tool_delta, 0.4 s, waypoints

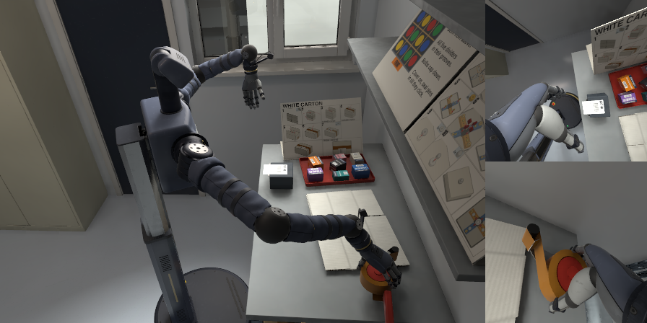R 372 1017 753, 0 100 1, 88 1 -47, 96, tips 15 -11 123, 22 114 121, 4 108 125, -12 105 122, -28 99 105. L 24 716 1496, 25 75 -62, 28 -67 -69, 96, tips 15 12 123, 21 -106 124, 4 -106 125, -13 -107 122, -28 -104 102. Base. Camera 1095, -4 57 82, 100 8 0

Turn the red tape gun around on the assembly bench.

R509512499500500550496t496528501i498464508m501477500r501492502l500501500 L500500500500500500500t500500500
